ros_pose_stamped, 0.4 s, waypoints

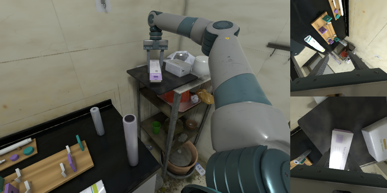R 620 -563 1065, -13 12 -98, -67 -74 0, 57. L 512 307 1122, 21 -83 -52, 76 -19 62, 84. Base. Head -41 35. Camera 121 -58 1383, 61 -53 -58, -65 -76 0
right_pose: {position: {x: 0.6204, y: -0.5635, z: 1.0651}, orientation: {x: -0.929, y: 0.358, z: 0.085, w: 0.033}}
right_gripper: {position: 0.0568}
left_pose: {position: {x: 0.5122, y: 0.3068, z: 1.1219}, orientation: {x: 0.763, y: 0.422, z: -0.122, w: 0.474}}
left_gripper: {position: 0.0837}
base: {forward: 0.0000, left: 0.0000, turn_left: 0.000}
head: {pan: -0.714, tilt: 0.616}

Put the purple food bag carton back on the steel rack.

right_pose: {position: {x: 0.6206, y: -0.5632, z: 1.0451}, orientation: {x: -0.929, y: 0.358, z: 0.087, w: 0.032}}
right_gripper: {position: 0.0778}
left_pose: {position: {x: 0.5122, y: 0.3074, z: 1.1217}, orientation: {x: 0.763, y: 0.422, z: -0.123, w: 0.474}}
base: {forward: -0.0005, left: 0.0001, turn_left: 0.000}
head: {pan: -0.704, tilt: 0.609}
